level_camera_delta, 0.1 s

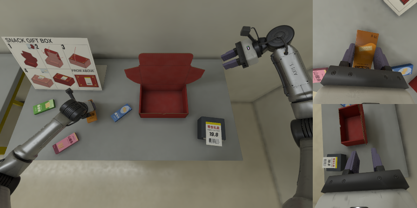R 300 472 380, -74 67 0, 0 0 100, 34. L -374 695 247, -14 91 38, 92 -2 38, 49. Head 0 69. Camera 752, 0 93 36, 100 0 0

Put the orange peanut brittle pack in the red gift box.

R500500499 L543484511499519497493 E499500
